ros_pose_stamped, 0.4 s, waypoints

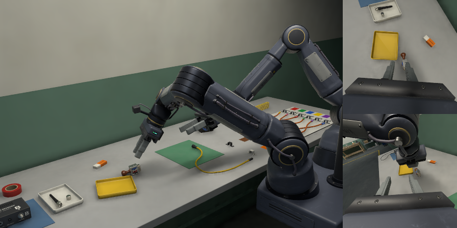R 414 277 979, 22 92 -32, 94 -30 -20, 50. L 519 419 899, 24 46 -85, 90 -44 2, 29. Camera -480 1081 1428, 73 -61 -31, -64 -77 -2
right_pose: {position: {x: 0.4137, y: 0.2775, z: 0.9788}, orientation: {x: -0.687, y: -0.432, z: -0.420, w: 0.407}}
right_gripper: {position: 0.0498}
left_pose: {position: {x: 0.5193, y: 0.4193, z: 0.8987}, orientation: {x: -0.815, y: -0.512, z: -0.234, w: 0.137}}
left_gripper: {position: 0.0290}

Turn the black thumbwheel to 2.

right_pose: {position: {x: 0.4134, y: 0.2775, z: 0.9789}, orientation: {x: -0.686, y: -0.432, z: -0.420, w: 0.407}}
left_pose: {position: {x: 0.5430, y: 0.4199, z: 0.8661}, orientation: {x: -0.794, y: -0.551, z: -0.210, w: 0.147}}
